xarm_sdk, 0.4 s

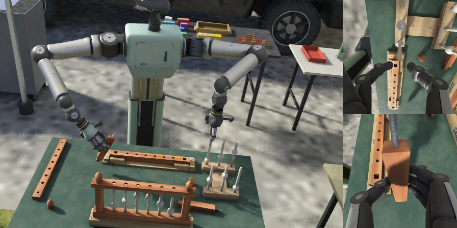R 404 -263 952, 15 66 -73, 98 -16 6, 26, tips 0 -23 144, 23 20 146, 0 20 146, -23 20 147. L 436 296 1025, 0 0 -100, 98 -19 0, 26, tips 0 23 145, 23 -103 129, 0 -21 146, -23 -103 129. Base. Camera 1878 -232 2199, -80 17 -57, 14 99 9
right.set_servo_cartesian([404.2, -263.1, 951.7, 175.3, -42.8, 83.8])
right.set_gripper_position(173)
right.move_thumb(0.0, -23.2, 144.1)
right.move_index(23.0, 20.3, 146.2)
right.move_middle(0.0, 20.1, 146.4)
right.move_ring(-23.0, 20.0, 146.7)
left.set_servo_cartesian([436.2, 296.3, 1025.2, -179.9, 0.2, 79.1])
left.set_gripper_position(175)
left.move_thumb(0.0, 22.9, 145.0)
left.move_index(23.0, -102.5, 129.1)
left.move_middle(0.0, -20.8, 146.1)
left.move_ring(-23.0, -102.6, 129.0)
base.move(0.0, 0.0, 0.0)

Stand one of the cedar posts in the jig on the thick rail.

right.set_servo_cartesian([340.3, -228.2, 977.5, 178.6, -63.6, 80.7])
right.set_gripper_position(74)
right.move_thumb(0.0, 8.0, 129.1)
right.move_index(23.0, 4.4, 140.3)
right.move_middle(0.0, 2.2, 140.2)
right.move_ring(-23.0, 2.4, 140.5)
left.set_servo_cartesian([436.0, 296.1, 1025.4, -179.9, 0.2, 79.0])
left.set_gripper_position(177)
left.move_thumb(0.0, 22.9, 144.6)
left.move_index(23.0, -102.4, 129.3)
left.move_middle(0.0, -21.2, 146.2)
left.move_ring(-23.0, -102.5, 129.3)
base.move(0.0, 0.1, 0.0)
